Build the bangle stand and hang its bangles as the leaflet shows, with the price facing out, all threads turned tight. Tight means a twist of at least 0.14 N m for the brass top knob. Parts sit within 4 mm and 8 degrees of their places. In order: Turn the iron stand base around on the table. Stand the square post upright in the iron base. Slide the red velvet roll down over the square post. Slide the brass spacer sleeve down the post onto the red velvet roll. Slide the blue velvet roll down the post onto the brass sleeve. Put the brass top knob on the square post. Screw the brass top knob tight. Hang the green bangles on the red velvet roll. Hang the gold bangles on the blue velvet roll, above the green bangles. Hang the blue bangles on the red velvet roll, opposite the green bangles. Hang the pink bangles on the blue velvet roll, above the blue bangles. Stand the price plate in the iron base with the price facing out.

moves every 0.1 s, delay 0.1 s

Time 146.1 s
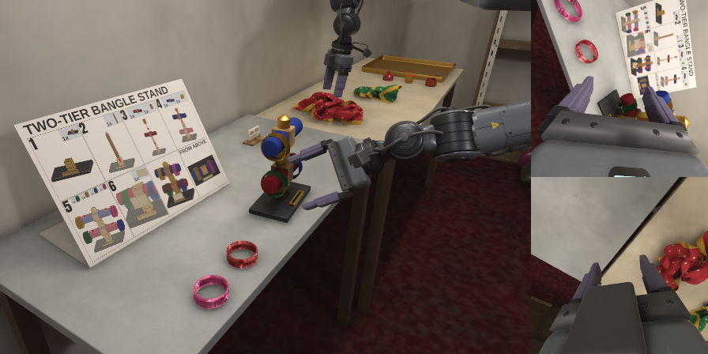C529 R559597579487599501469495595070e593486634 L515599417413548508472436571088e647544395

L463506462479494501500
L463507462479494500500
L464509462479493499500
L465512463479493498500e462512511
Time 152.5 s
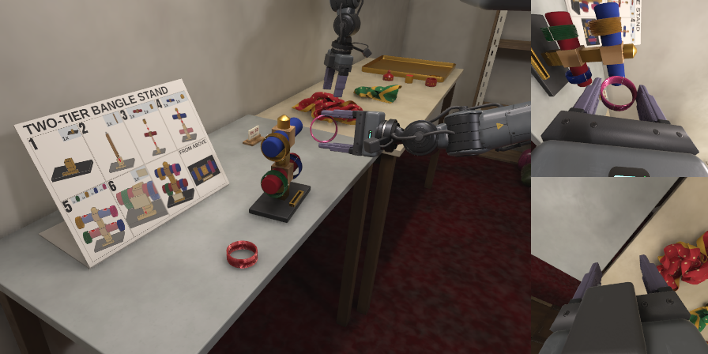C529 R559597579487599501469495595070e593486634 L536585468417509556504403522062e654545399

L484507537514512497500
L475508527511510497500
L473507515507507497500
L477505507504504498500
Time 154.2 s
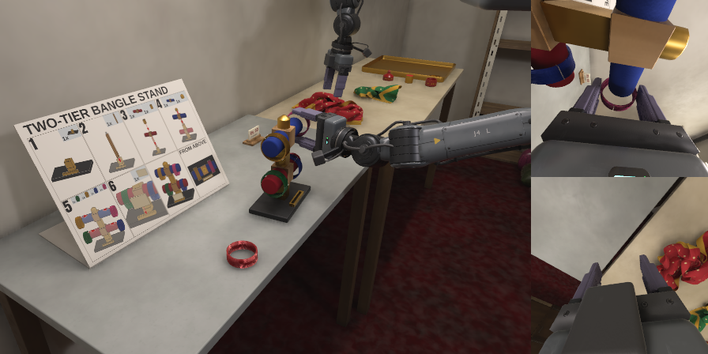C529 R559597579487599501469495595070e593486634 L520589480430500571500400500062e633553403

L490500480
L492501482
L494502486
L497503493
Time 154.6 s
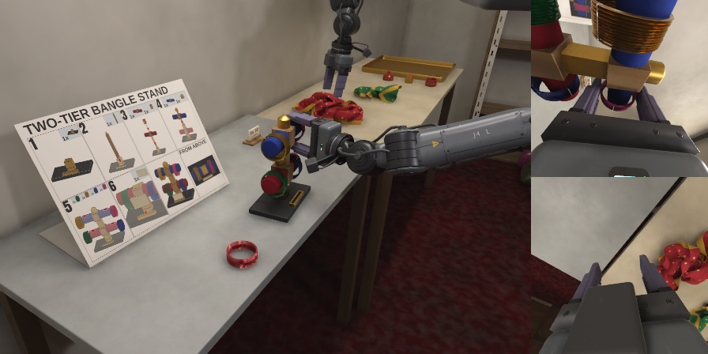C529 R559597579487599501469495595070e593486634 L517590472430500572500400500062e631552401

L499503498
L500503500
L500502500
L500501500
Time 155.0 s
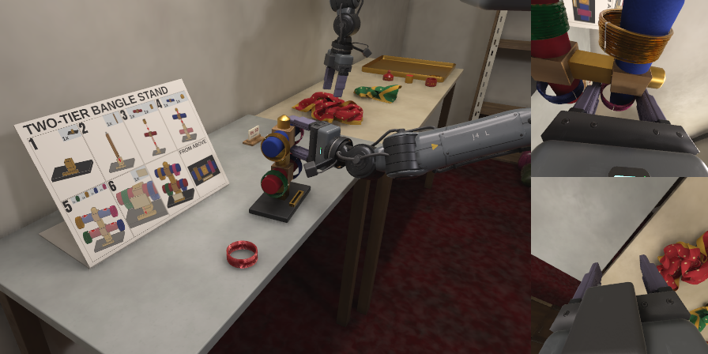C529 R559597579487599501469495595070e593486634 L516591471430500572500400500062e630552401

hold
hold
L500500500500500500513
hold
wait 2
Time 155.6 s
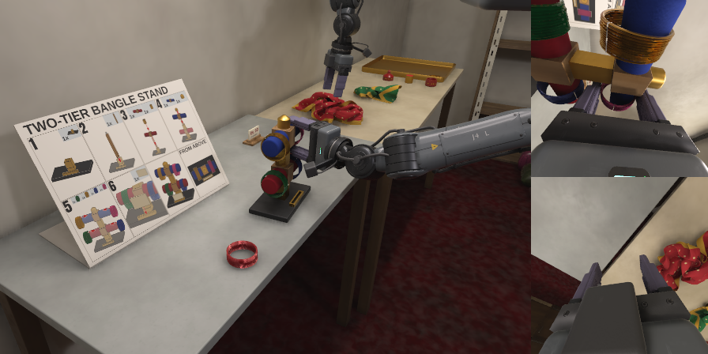C529 R559597579487599501469495595070e593486634 L516591471430500572500400500068e630552401

hold
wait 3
L502500500
L505500499
L512499497
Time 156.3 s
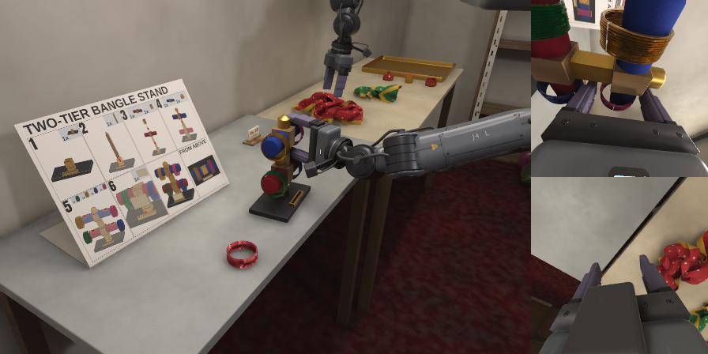C529 R559597579487599501469495595070e593486634 L517591471430500572500400500075e631552401

L519499496e518496497
L526498500499500500500
L529498507496500500500
L523500519491499501500
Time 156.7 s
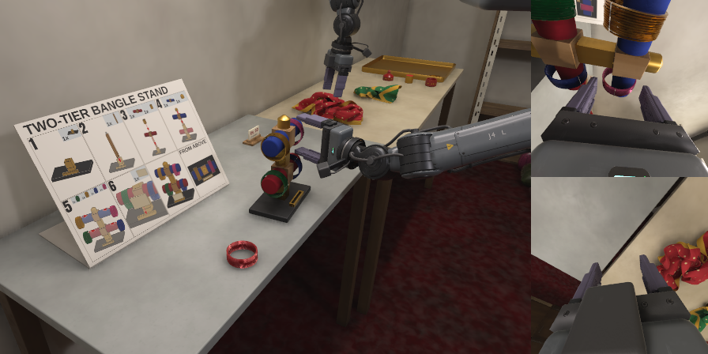C529 R559597579487599501469495595070e593486634 L527590471430501572500400502075e640549398

L515501531487499503500
L505502542482499503500
L496503546478500503500
L490503547477501503500
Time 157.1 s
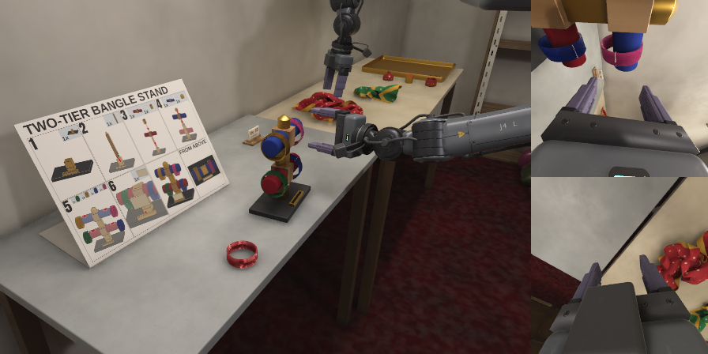C529 R559597579487599501469495595070e593486634 L532591486429515569504403525075e640551402

L487504546476501503500
L485505545476502503500
L484506545476504502500
L481507543476505501500
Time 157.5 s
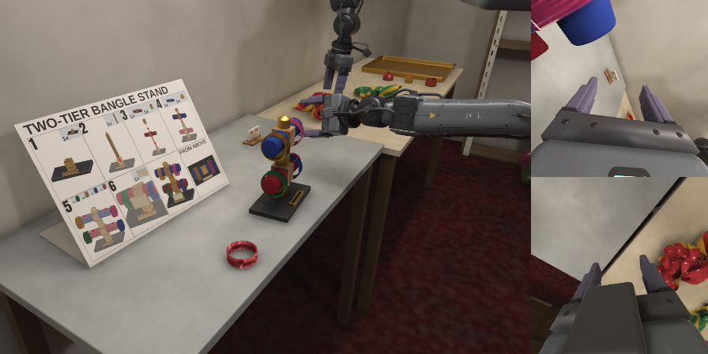C529 R559597579487599501469495595070e593486634 L526593507430536561510419558075e628560414

L480508543476505501503e464515541
L479509542476506500500e461511543
L479510541477507499500e456506542
L476511539477508499500e453501542
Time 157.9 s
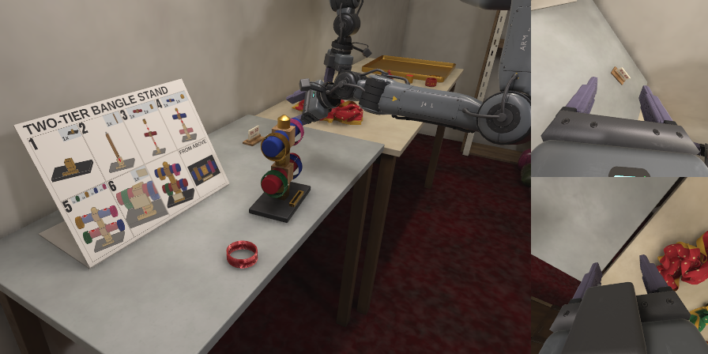C529 R559597579487599501469495595070e593486634 L516596526434556551517446582075e610565433

L476512539477509499505e452495544
L477514539478510498500
L477516537479511497500
L477519534480511497500
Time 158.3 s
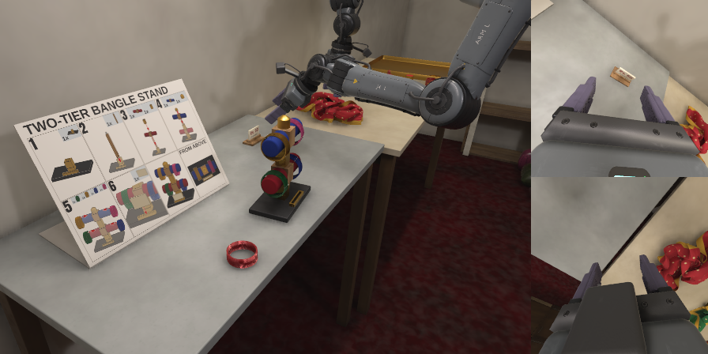C529 R559597579487599501469495595070e593486634 L506603544442573537529476593080e589560453

L479522530482510497500
L484522522487507497500
L489519514491505497503
L494513506495503498500
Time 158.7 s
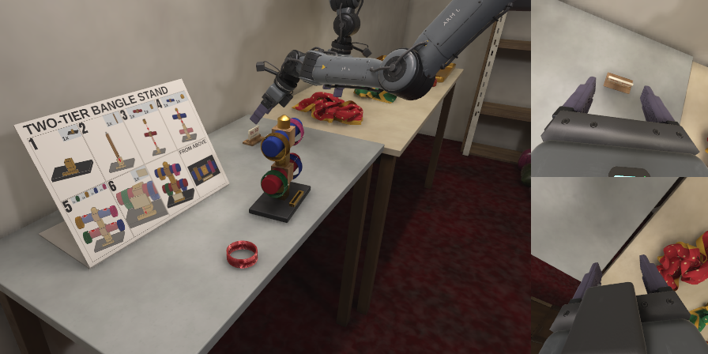C529 R559597579487599501469495595070e593486634 L497612556450583525541497591080e577551471

L497506502498501499500
hold
L501500501500500500503
hold
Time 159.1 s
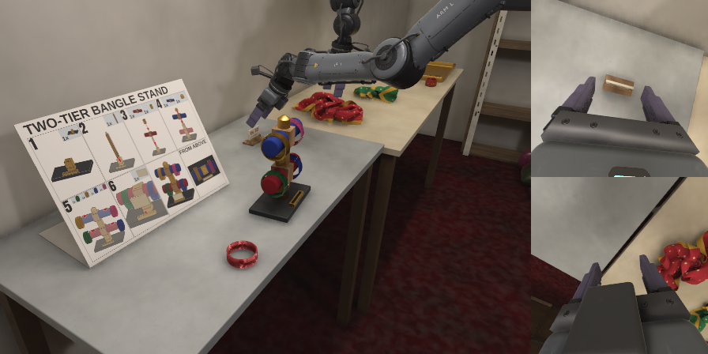C529 R559597579487599501469495595070e593486634 L496614557451584524543500590083e576549473

L500500500
hold
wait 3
L500503500500502500500
L499506501500504500497
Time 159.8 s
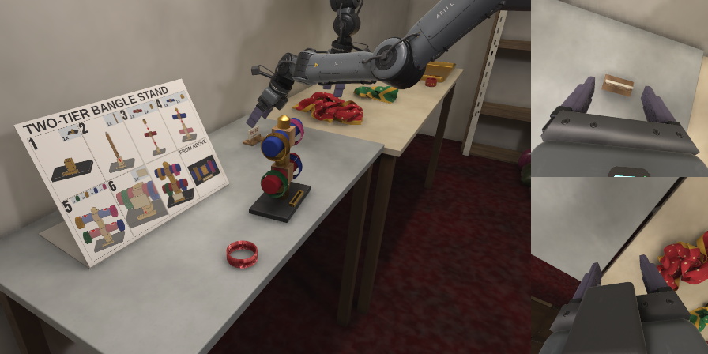C529 R559597579487599501469495595070e593486634 L496614557451584524544500590083e576549473

L497513501500506500500
L497519502500507501500
L498521501500506501491
L499520500500503500492
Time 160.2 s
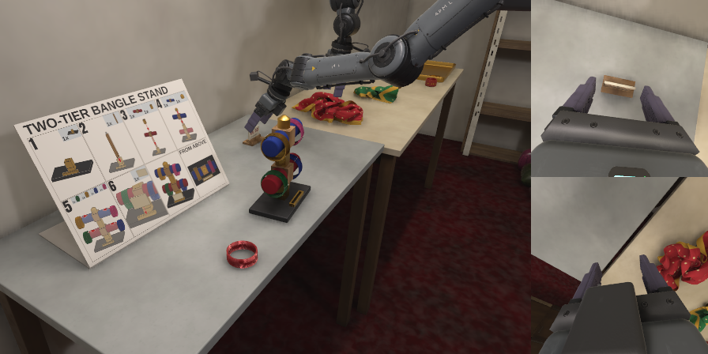C529 R559597579487599501469495595070e593486634 L495621557453584528552501586074e575548475

L500513500
L500506501
L500503500
hold
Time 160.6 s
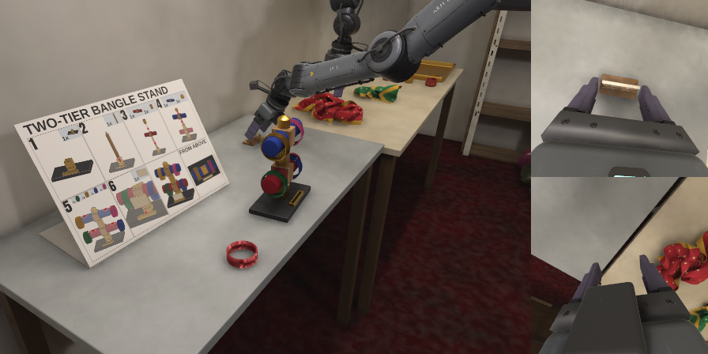C529 R559597579487599501469495595070e593486634 L495626558454584529553500585072e575546478

L500500500
L500500500500500500492
hold
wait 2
L500500500500500500492
